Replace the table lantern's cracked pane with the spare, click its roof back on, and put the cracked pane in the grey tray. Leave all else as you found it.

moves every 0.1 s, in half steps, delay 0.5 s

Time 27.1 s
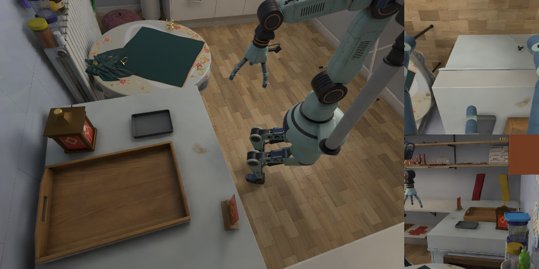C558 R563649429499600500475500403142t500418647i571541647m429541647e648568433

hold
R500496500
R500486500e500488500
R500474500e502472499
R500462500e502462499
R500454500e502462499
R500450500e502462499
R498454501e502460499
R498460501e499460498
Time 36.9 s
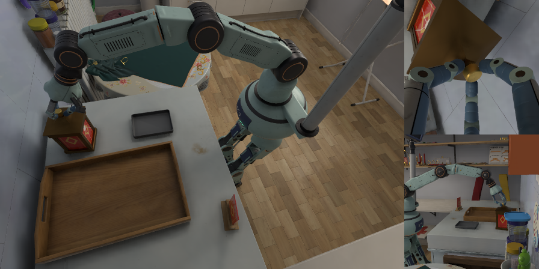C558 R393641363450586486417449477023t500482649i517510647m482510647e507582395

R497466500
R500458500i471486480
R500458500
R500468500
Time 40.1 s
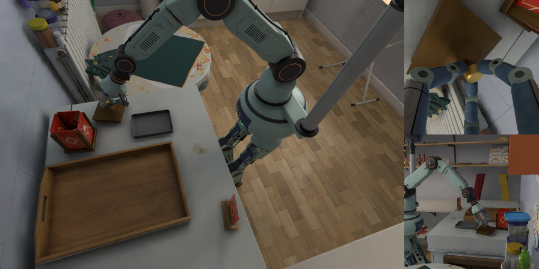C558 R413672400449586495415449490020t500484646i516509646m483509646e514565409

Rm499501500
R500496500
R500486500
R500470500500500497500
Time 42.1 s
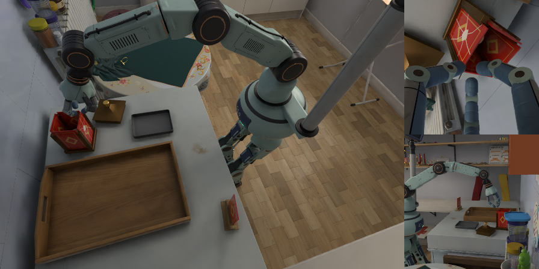C558 R403645367462592495409461486019t500481645i514508645m486508645e510575395

R500502500t500501500
R500510500t500505498i494497498m505497498
R500518500t500502500i498499500m502499500
R500526500t500505498i493496497m507496497
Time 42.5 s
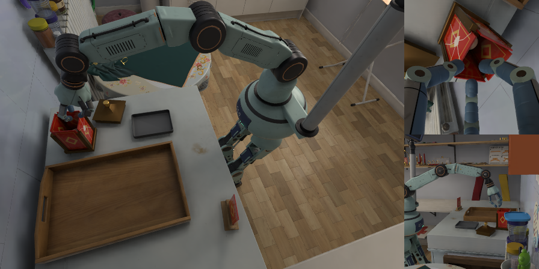C558 R402645364462592494409462486023t500480647i517510647m483510646e508580393

R500530500t500499501i501500501m499501501
R500532500m499501501
R500530500t500502501i499499502m501499502
R500524500t500504501i497498501
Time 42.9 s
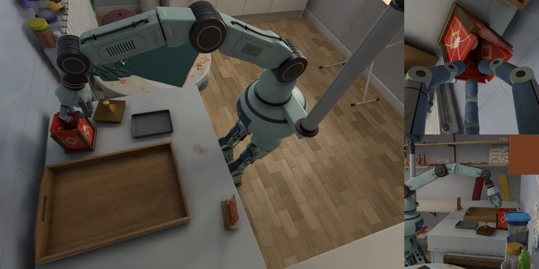C558 R402647364462592494409462486018t500483646i515509646m485509646e508580393

R500520500t500505500i495498500m504498500
R500512500t500505500i495497500m505497500
R500506500t500506500i495497500m505497500
Rt500500499i495496500m505497500
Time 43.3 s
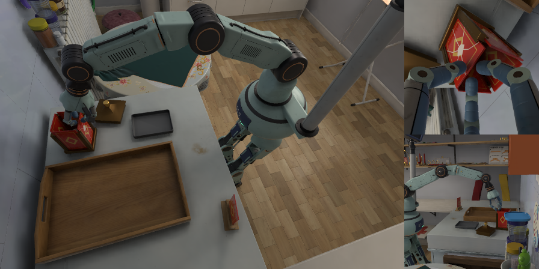C558 R402653364462592494409462486017t500483646i514508646m486508646e507582393

Rt500499499i494496499m506496499
Rt500506498i494495496m506496497
Rt500513495i487492491m512492491
R500500500t500518491i481488485m518488485
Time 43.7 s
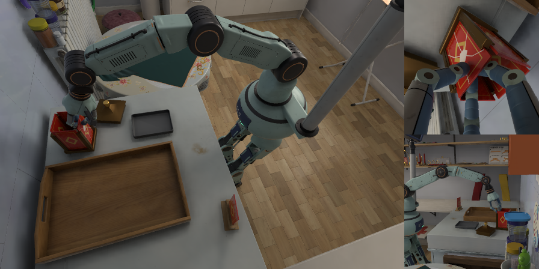C558 R402657364462592494409462486006t500489647i509506648m490506648e507583392

R500496500t500518490i480487484m519487485
R500488500
R500476500
R500462500
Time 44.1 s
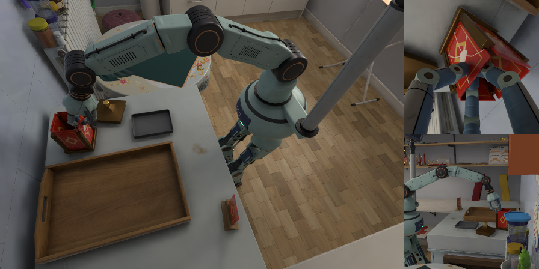C558 R402657364462592494409462486002t500489647i507505648m493505648e507583392

R500444500
R497432500
R497428500
R500434500
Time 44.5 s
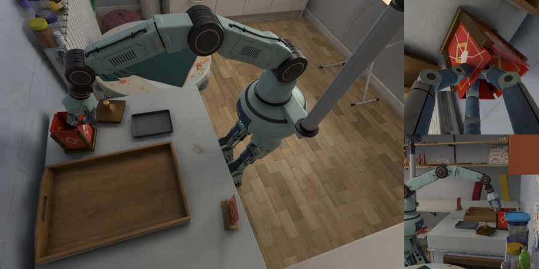C558 R402655364462593494409462486000t500491646i505505647m494505646e507582393

R503446500499500498500
R508462501500500497500
R514478504500500494500
R520486504501500492500
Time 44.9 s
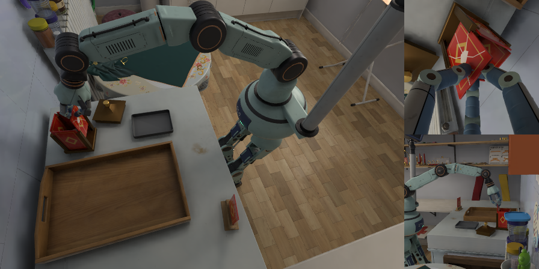C558 R402641364462592494409462486000t500491646i505505647m494505646e508580393

R522492504502500490500
R524494503502500490500
R518486503501500492500
R511472501500500494500
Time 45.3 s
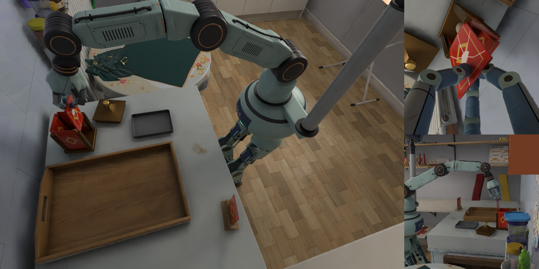C558 R403632365464593494408463486000t500491646i505505647m494505646e509579393

R506468500
R503474500
R500484500
hold
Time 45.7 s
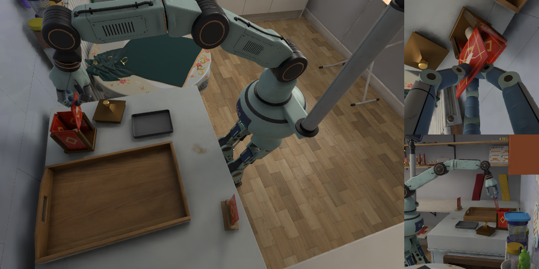C558 R408630365470595495406470485000t500491647i505505646m494504646e510577393

hold
hold
R512500505502500496500
R526500512503500492500
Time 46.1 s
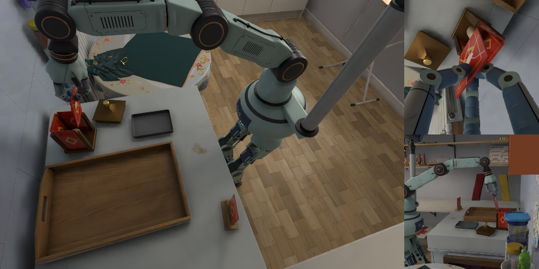C558 R410624366472596495405472485000t500491647i505505646m494504646e509578393

R545498519504498486500
R562498526504496480500
R577498531505496475500
R587498536505496472500
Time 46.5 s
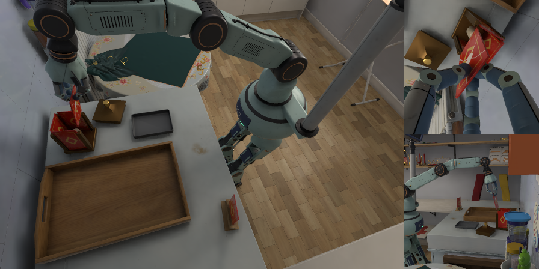C558 R410624366473596495405472485000t500491647i505505646m494504646e509579393

R591498537506496471500
R591498537508496469500
R590500536506496468500
R588504534506496468500
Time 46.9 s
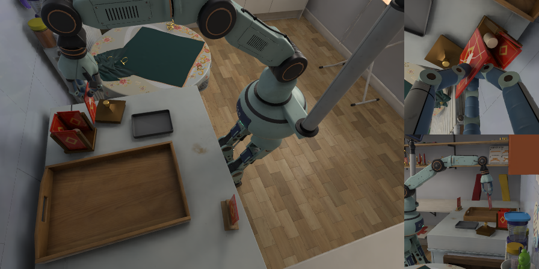C558 R423624371486599498403486482000t500491647i505505646m494504646e515568396

R584514533506496468500
R577524531506496468500
R566544527506496473500
R554562522504498480500
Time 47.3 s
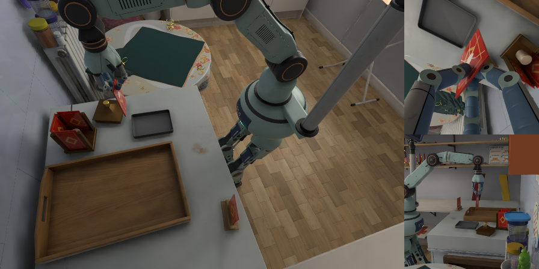C558 R441624378505600502402505480000t500491647i505504646m494504646e521560399

R540580516
R525588510502500496500
R512584505
R503572500
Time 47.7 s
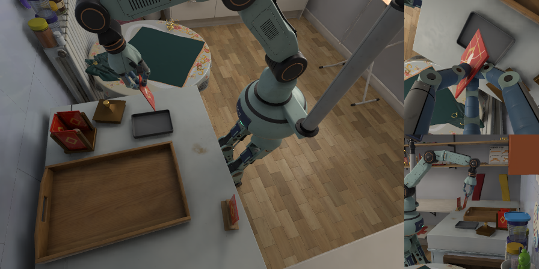C558 R459628386526596507406527478000t500491647i505504646m494504646e525554401

R500552500
R501534502
R500514500
hold
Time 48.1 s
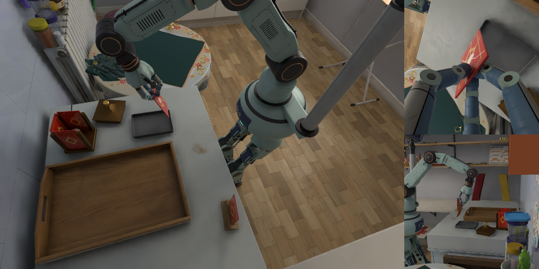C558 R467646389533594509409534478000t500491647i505504646m494504646e525555402

R500500500
hold
R500500500
R499508498
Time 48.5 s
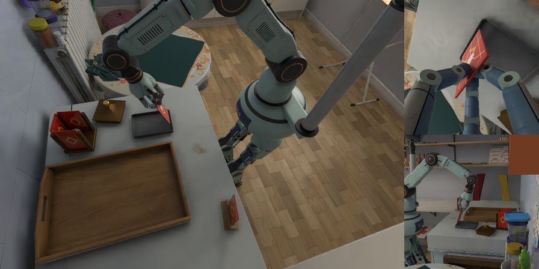C558 R467656389533594509409534478000t500491647i505504646m494504646e522558401

R499518498
R497524500
R498524501
R498522501497498500500
R497518500t500513493i486491490m514491490
R497512500500500500500t500504498i495497497m505497497
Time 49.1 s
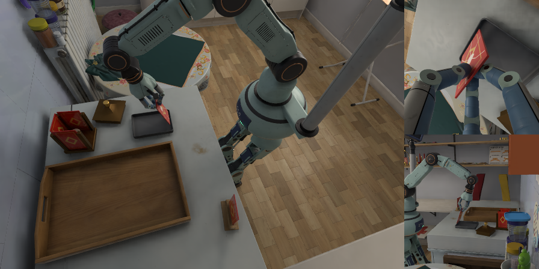C558 R467657389533594509409534478000t500491647i505504646m494504646e521559401

R493508498t500499500i501500500m499500500
R482510495t500497500i503501500m497501500
R469518492t500500499i500500499m500500499
R462528490t500499499i501501499m499501499
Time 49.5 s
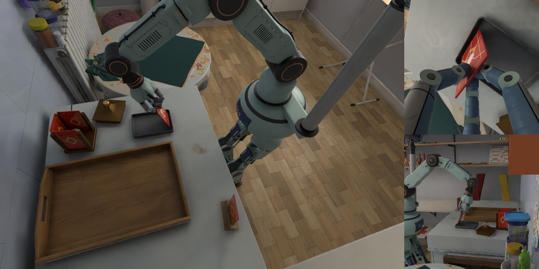C558 R467662389533594508409534476000t500491647i505504646m494504646e519561401

R461536489t500495500i506503500m495503500
R464542489t500488500i513506500m488506500
R467546492t500492500i509503501m492503501
R473546494t500492500i509504501m491504501
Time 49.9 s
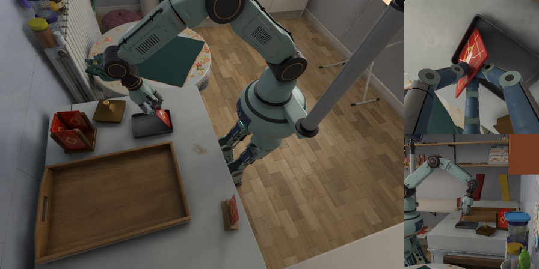C558 R464665388533594508409534477005t500488647i507506647m492506646e516565400

R479544494i506503500m494503500
R485540495t500495500i506503500m494503500
R489532496t500496500i505502500m495503500
R490522498t500497500i504502500m496502500
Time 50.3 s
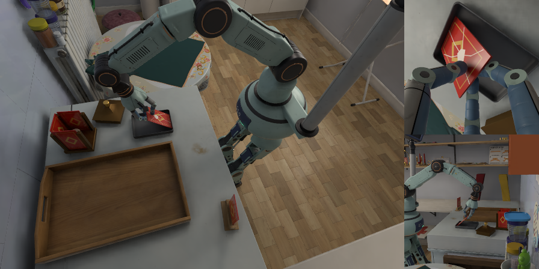C558 R456673386534594508409535477020t500480647i515510646m485509646e509576398

R487516498t500498500
R480508496
R476500494
R486498496
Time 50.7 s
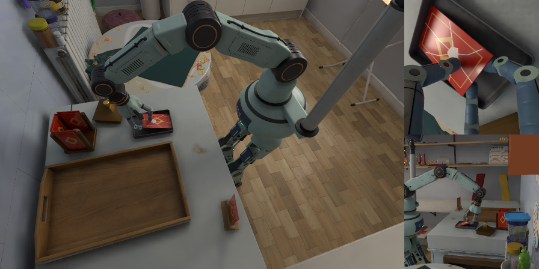C558 R451682385533594508409534477036t500474647i522513647m478513646e505584397

R496500498
hold
hold
R497486500
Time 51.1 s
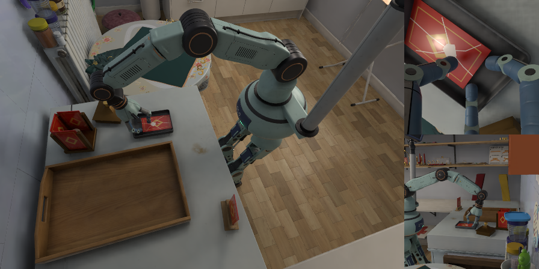C558 R448685384533594508409534477042t500471647i525515647m475515646e503588397

R493470498t500505500i496498500m504498500
R492446499498500501500
R493426498500502503500t500505500i496498500m504498500
R496410498500502506500t500505500i496497500m504498500
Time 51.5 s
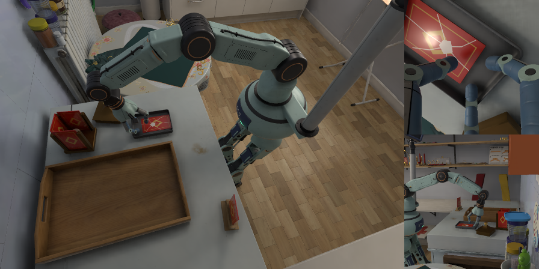C558 R446684383533594508409534477042t500471647i525515647m475514646e503590396

R502402496500502506500i496497500m504498500
R515404484498504507500t500502499i498499499m502499499
R532418470498504507500t500507497i491495496m508495496
R552440450498502507500t500503499i497498499m503498499
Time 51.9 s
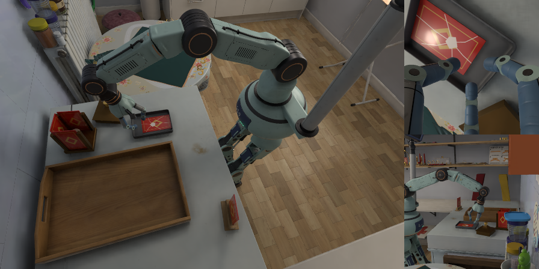C558 R445673383532594508408533477034t500476647i522513647m478512646e504585397

R567472437500502506500t500507498i491495497m508495497
R574488430500504506500t500510495i487493493m513493493
R574496430500504506500t500496502i504502502m497502502
R576498429498502504500
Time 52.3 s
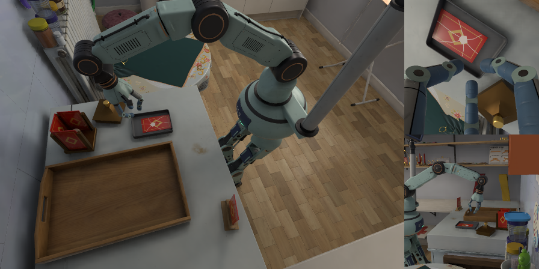C558 R447655381527596506406528479026t500480646i518510646m482511646e510575397

R574498430498502504500
R574498427498504507500
R574500430498504507500m498501501
R576500429497502505500
